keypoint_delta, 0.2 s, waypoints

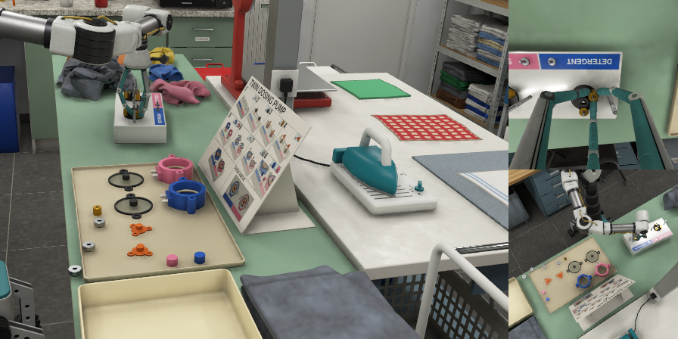R -320 667 1910, 0 100 0, -34 0 -94, 16, tips 0 -14 199, 12 7 200, -13 8 199. Base. Camera 752, 3 40 92, 100 -7 0

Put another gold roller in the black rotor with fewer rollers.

R500500500501501504498501496t500499500i501501500m499501500 B500500500
